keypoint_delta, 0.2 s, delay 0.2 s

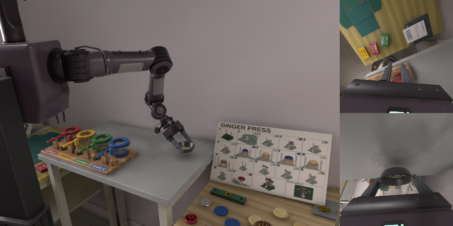R 37 581 1160, 57 76 -32, 48 0 87, 89. L -671 524 1466, 0 100 0, 88 0 47, 24. Base. Camera 636, -2 33 94, 100 7 0

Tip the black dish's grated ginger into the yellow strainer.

R415456507520509532479508525 L499500499501499501501499501 B500500500
